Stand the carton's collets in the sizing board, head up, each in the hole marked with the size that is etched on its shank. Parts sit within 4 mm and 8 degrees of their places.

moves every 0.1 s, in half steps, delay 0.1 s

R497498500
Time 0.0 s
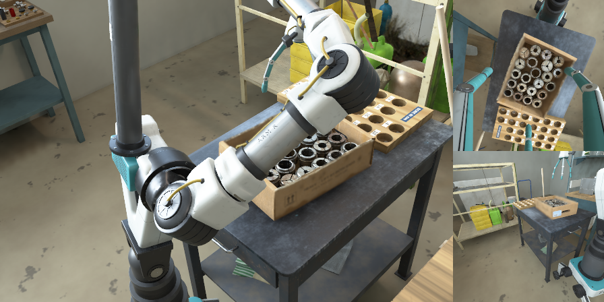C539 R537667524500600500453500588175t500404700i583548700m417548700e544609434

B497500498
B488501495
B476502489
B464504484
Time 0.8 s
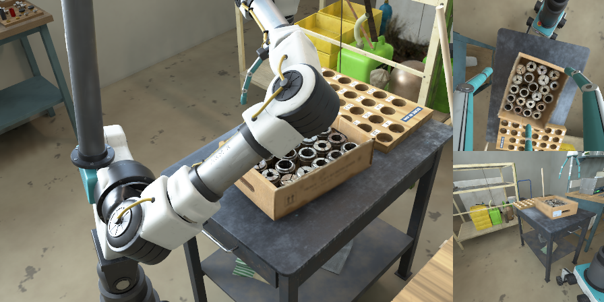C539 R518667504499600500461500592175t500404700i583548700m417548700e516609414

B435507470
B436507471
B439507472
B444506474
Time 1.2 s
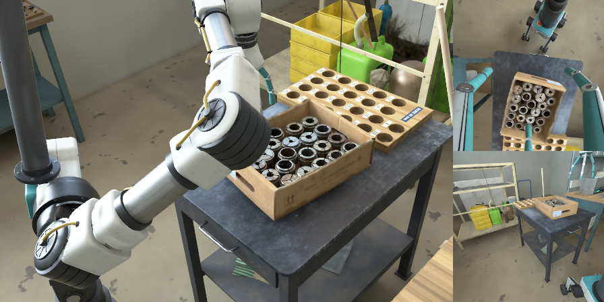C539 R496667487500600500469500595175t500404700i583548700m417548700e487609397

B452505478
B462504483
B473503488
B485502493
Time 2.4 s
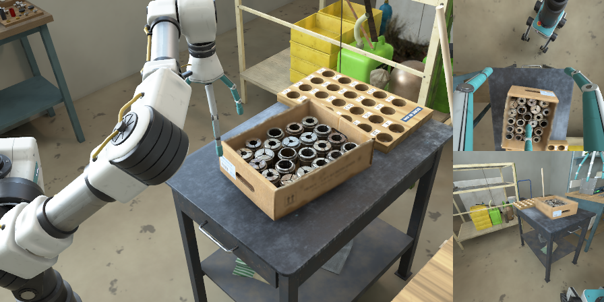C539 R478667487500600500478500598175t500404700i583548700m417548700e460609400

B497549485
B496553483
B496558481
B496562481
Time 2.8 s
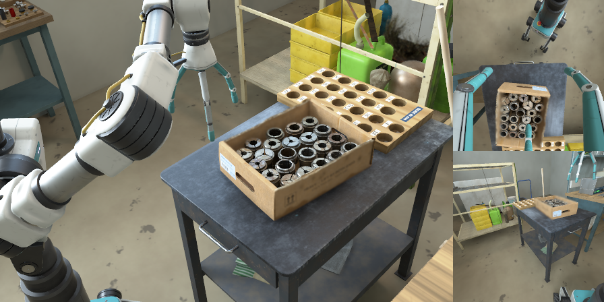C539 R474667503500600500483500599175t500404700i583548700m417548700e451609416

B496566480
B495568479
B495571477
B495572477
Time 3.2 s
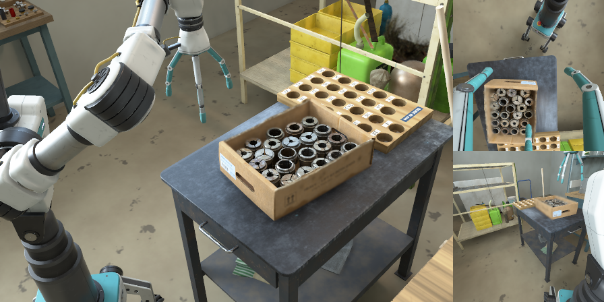C539 R469667523500600500489500599175t500404700i583548700m417548700e442609438

B496573477
B496573477
B495573477
B495572478
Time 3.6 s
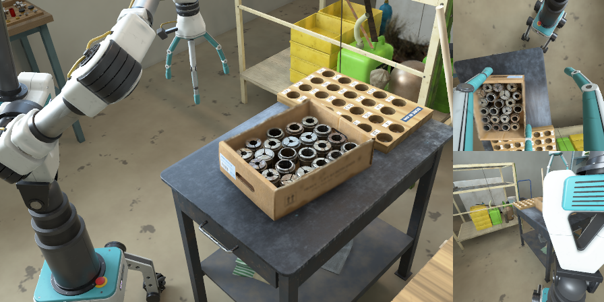C539 R467667546500600500496500600175t500404700i583548700m417548700e433609462

B496571478
B496569479
B495565480
B496562481
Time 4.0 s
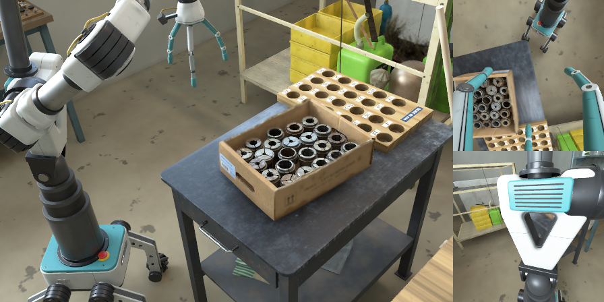C539 R465667568500600500503500600175t500404700i583548700m417548700e426609486

B496558481
B496553483
B497548485
B497543487
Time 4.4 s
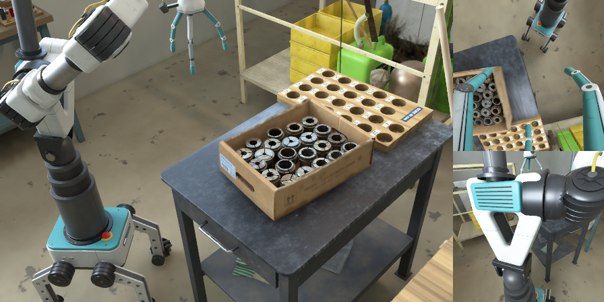C539 R464667584500600500508500600175t500404700i583548700m417548700e421609504

B497538488
B498531490
B499525492
B498518494
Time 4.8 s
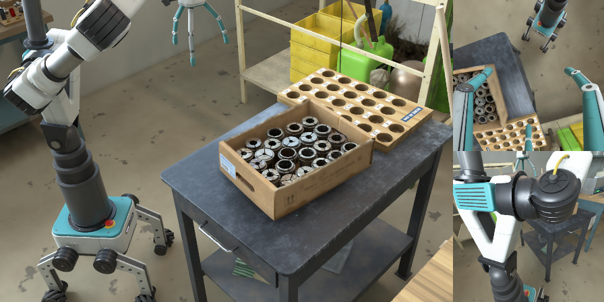C539 R465667595500600500511500599175t500404700i583548700m417548700e419609515

B499512496
hold
B501503499
B503506496
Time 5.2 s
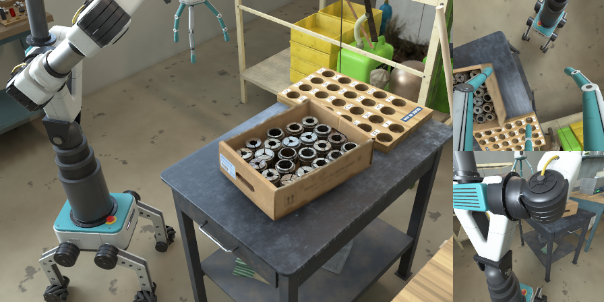C539 R465667596500600500512500599175t500404700i583548700m417548700e419609518

B507513493
B511519489
B514524486
B516528483
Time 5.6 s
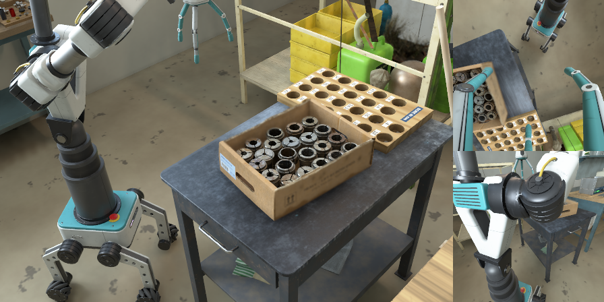C539 R470667598500600501515499599175t500404700i583548700m417548700e422609523

B519532481
B522536478
B525541475
B528545473
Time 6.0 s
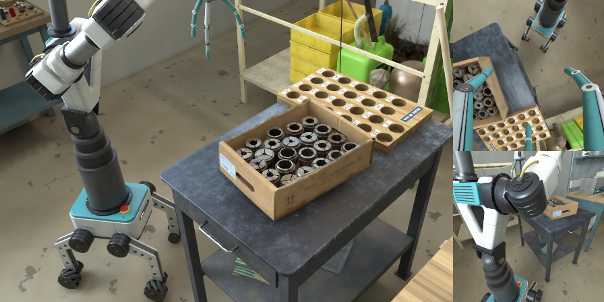C539 R481667604500600500521500598175t500404700i583548700m417548700e428609532

B530548471
B532551469
B533554467
B535557465
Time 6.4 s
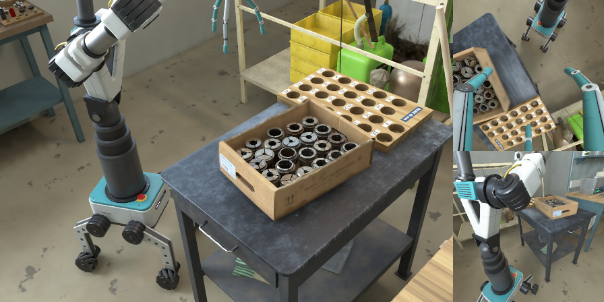C539 R498667610500600500530500595175t500404700i583548700m417548700e438609543

B537559464
B538561464
B538562463
B539563462
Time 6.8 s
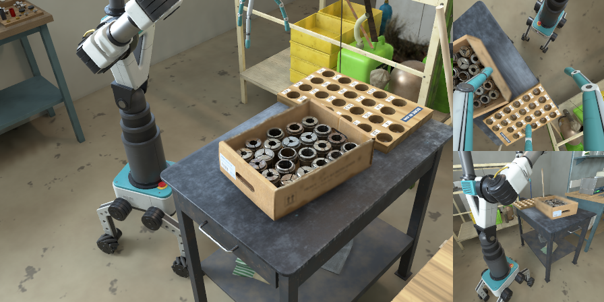C539 R518667616500600500540500591175t500404700i583548700m417548700e451609555

B540563461
B540563462
B539562462
B538562463
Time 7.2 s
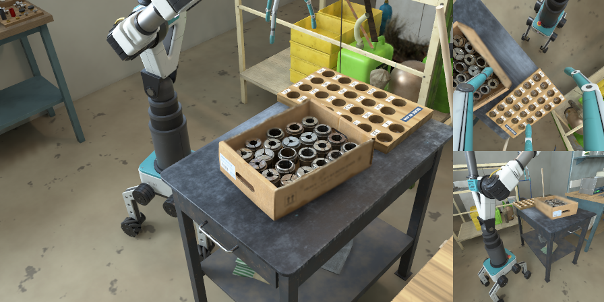C539 R540667619500600500551500586175t500404700i583548700m417548700e466609566

B537560463
B536559464
B535556466
B533554468
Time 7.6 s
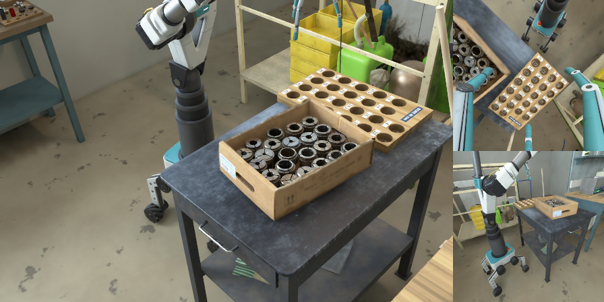C539 R561667620500600500560500580175t500404700i583548700m417548700e481609575

B531550470
B529547471
B527544473
B524540476
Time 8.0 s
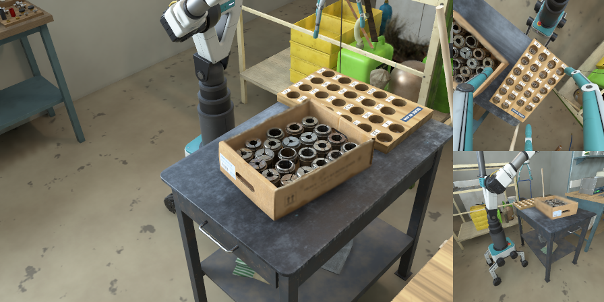C539 R577667619500600500566500575175t500404700i583548700m417548700e494609581

B521535479
B519531482
B516526484
B513521487
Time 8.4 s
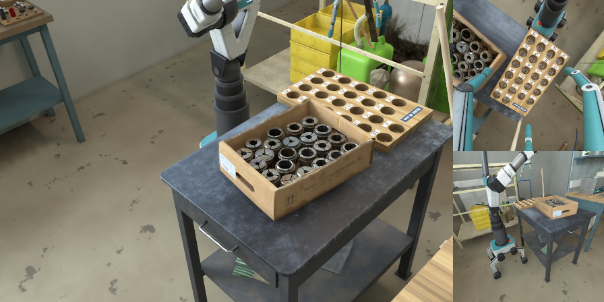C539 R588667617500600500571500571175t500404700i583548700m417548700e503609584

B509516490
B506511494
B503506497
hold
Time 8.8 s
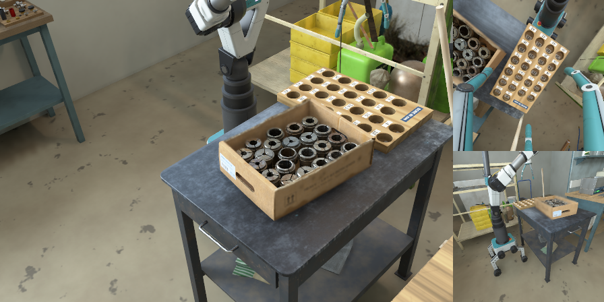C539 R592667617500600500572500569175t500404700i583548700m417548700e507609586

hold
hold
hold
hold
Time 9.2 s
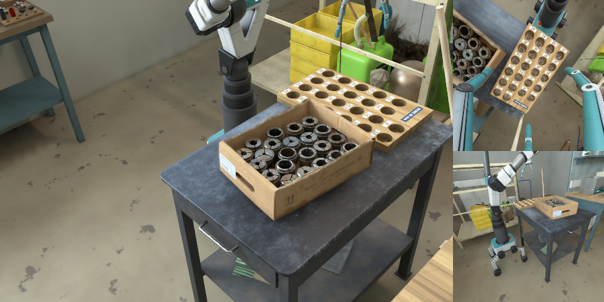C539 R592667616500600500572500569175t500404700i583548700m417548700e506609586

hold
R492504496t500503500i497499500m503499500
R480510485500502500500t500509500i492496500m508496500
R459522464500512500500t500512500i490494500m510494500
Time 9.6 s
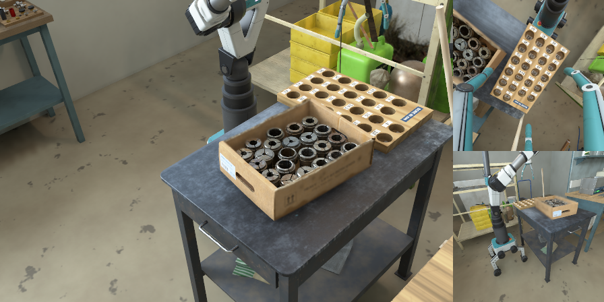C539 R591668616500600500572500569171t500408700i579546700m421546700e505609585

R439532446500522500500t500511500i491494500m509494500e433514454
R424542433500532500500t500511500i491494500m509494500e413516449
R416544426500540500500t500511500i491495500m509495500e403518449
R412548424500544500500t500511500i490495500m510495500e403524452
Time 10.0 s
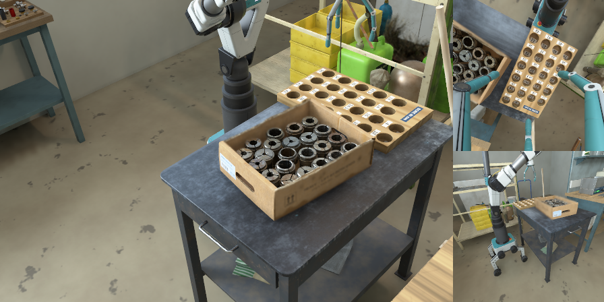C539 R579675605500600500583499556140t500424700i566538700m434538700e492611577

R412548422498546501500t500511500i490495500m510495500e401528456
R413548423498548501500t500511500i490494500m510494500e402532460
R413546423498548501500t500511500i491494500m509494500e401532466
R413546423500548500500t500511500i490494500m510494500e402536470
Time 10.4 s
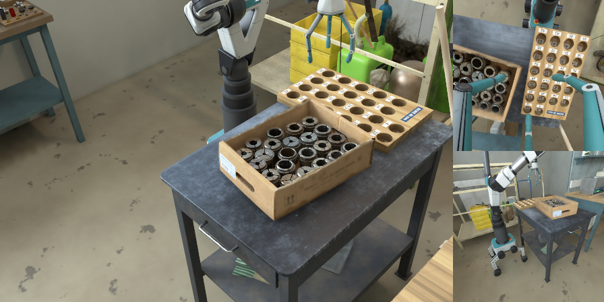C539 R564683591500600500595500531112t500439700i554531700m446531700e474616570

R413546423500546500500t500511500i490494500m510494500e403538475
R413548423498546501500t500511500i490494500m510494500e404542479
R415548425498546501500t500512500i490494500m510494500e407546482
R418546429498540501500t500512500i490494500m510494500e415548486
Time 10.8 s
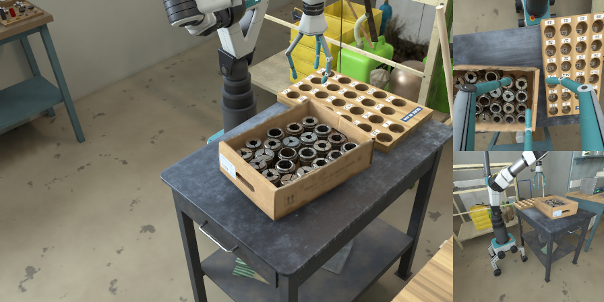C539 R549692577501600500600499503082t500453700i541524700m459524700e457623566

R426540436498530501500t500504499i495497499m505497499e423546490
R444530452t500514497i482490496m518490496e442534495
R465518469500508500500t500502500i497499500m503499500e463528496
R483508485t500509499i490494499m510494499e479514499
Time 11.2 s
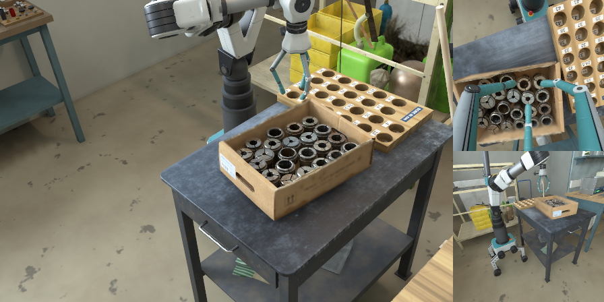C539 R538698567500600500599500490051t500467698i527516698m473516698e446629565

Rt500495502i506504502m494504502e492508499
hold
Rt500495501
hold
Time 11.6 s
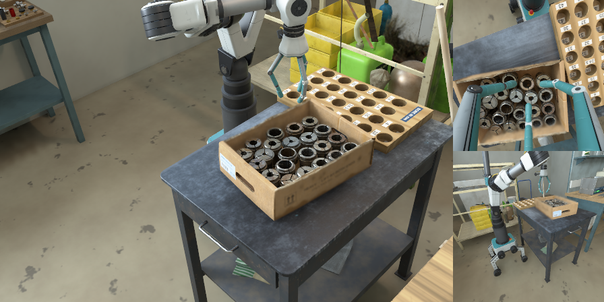C539 R537699566500600500599500489063t500462700i532519699m468519699e445629565

Ri501500500m499500500
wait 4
R499494506
hold
hold
hold
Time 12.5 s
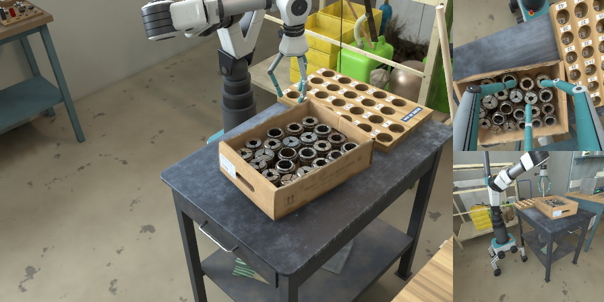C539 R537698567500600500599500489063t500462700i533519699m467519699e445629565

hold
R503498490500498500500
R506498475500494500500
R510498454500482500500
R511498437498470501500
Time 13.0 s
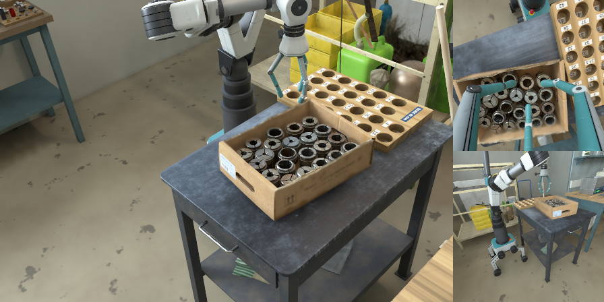C539 R538698564500600500600500492063t500462700i533519699m467519699e446630565

R511498430498460501500
R512496429498456501500
R514498430500454500500
R514498430500454500500e524512491
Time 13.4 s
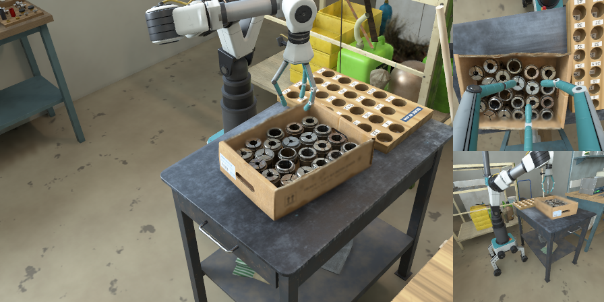C539 R540698552500600500599500515064t500462700i533519699m467519699e449633563

R511500430500454500500e522510493
R512502432497452500500e525508493
R511510433497452500500
R512516434497452500500
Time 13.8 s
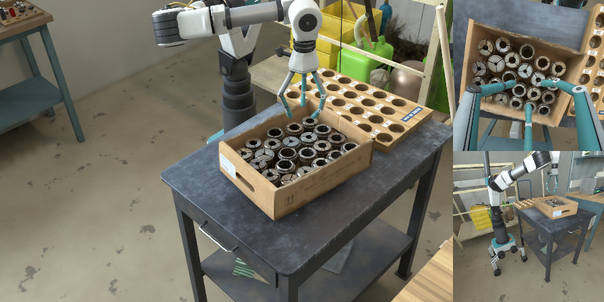C539 R542699539500600501591500542064t500462700i533519699m467519699e454634562

R509532444500454500500
R509544457500454500500
R506562475497458500500
R503570490497466500500e501530492
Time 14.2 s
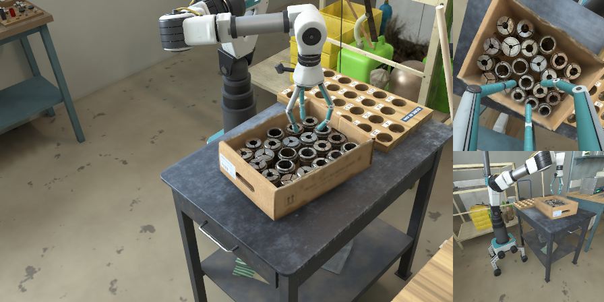C539 R543705529499600501576500565064t500462700i533519699m467519699e457639560

R500560500497478500500
R500542503
R498522504
hold
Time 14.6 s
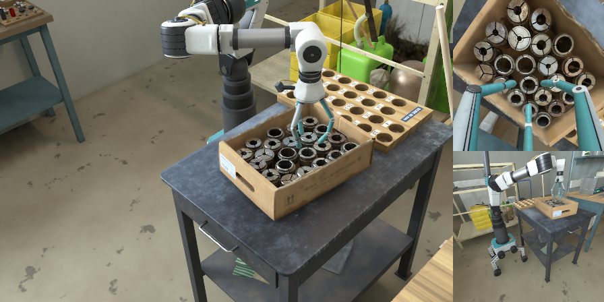C539 R543715528499600500567501574064t500462700i533519699m467519699e456642559

hold
hold
hold
R502504503
R504514502502502499500
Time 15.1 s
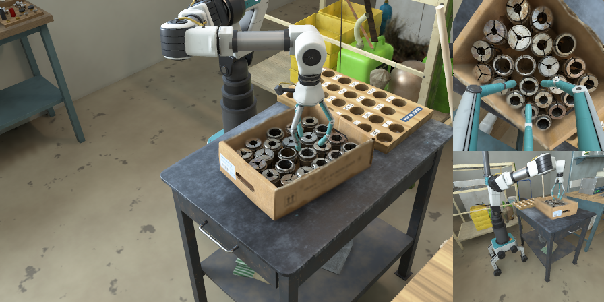C539 R543716528500600500567501574064t500462700i533519699m467519699e456642559

R504532502
R503546500502504499500
R501550502
R500544503
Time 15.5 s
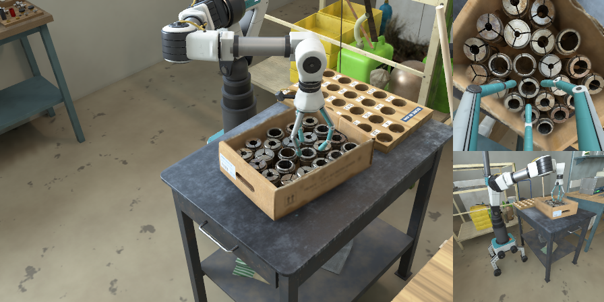C539 R544723528500600501568499573064t500462700i533519699m467519699e457645558

R500534503
R500524503t500502500i498499500m502499500
R500518503t500505499i494497499m506497499
R500512503t500502500i498499500m502499500
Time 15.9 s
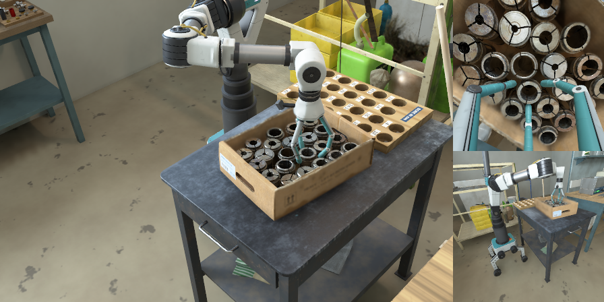C539 R544729528500600501568499573059t500464699i531518699m469518699e457647558

R498506504
hold
hold
Rt500503500i498499500m502499500
Ri497498499m504498499
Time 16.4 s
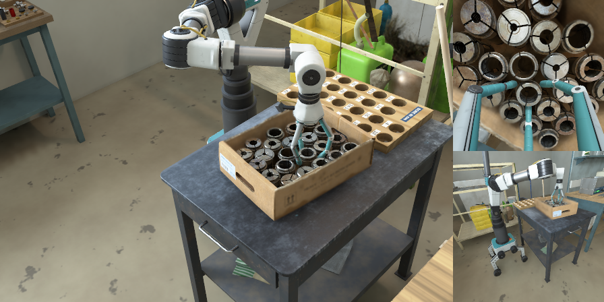C539 R544730528500600501568499573058t500465700i530518699m469518699e456648558

Rt500510498i488493497m512493497
Rt500516496i479488494m521488494
R500494503t500520494i474485492m527484492
R500482503e501492502
R501464504e502484503
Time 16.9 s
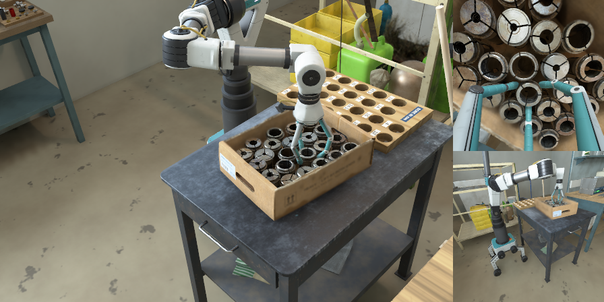C539 R544730528500600501569499573052t500469698i528516699m472517699e456648558

R502432503e502472506
R501404504i474485492
R502376503
R500364510
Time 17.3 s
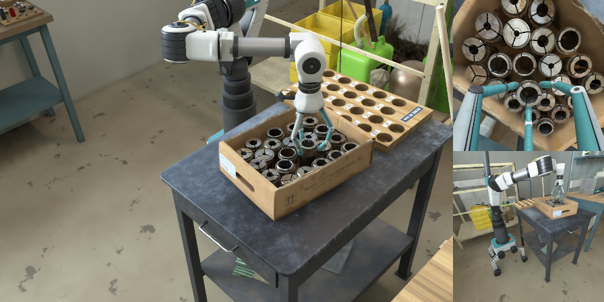C539 R544716528500600501569499573052t500469698i528516699m472517699e456642559

R504372537e507454512
R510392571e500452516
R515424606
R518452626
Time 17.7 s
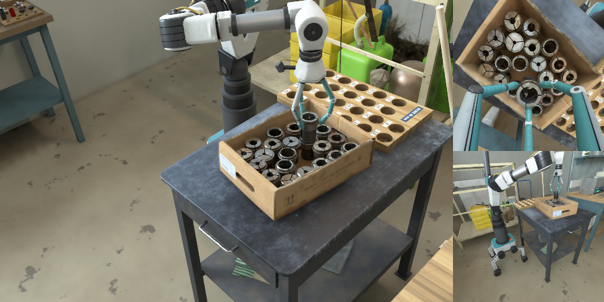C539 R546697537501600500569499573052t500469698i528516699m471516699e456634561

R519476636
R518488639e503480508
R519494640e512476508
R521494642500500500500e520474509
